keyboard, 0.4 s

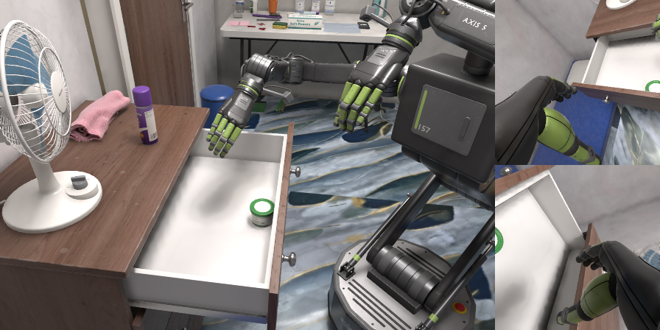R -60 519 843, -47 88 -7, -14 -15 -98, 85, tips 15 -2 125, 21 97 126, 4 99 126, -12 100 122, -28 100 105. L 229 352 688, 0 100 0, 80 0 60, 96, tips 15 12 123, 21 -106 124, 4 -106 125, -13 -107 122, -28 -104 102. Camera 1445, 0 57 82, 100 0 0

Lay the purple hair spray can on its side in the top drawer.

R> a40 r21 w27 i5 e1 j15 x1 thumb 0 1 0 index 0 -2 0 middle 0 -2 0 ring 0 -1 0 little 0 -2 1
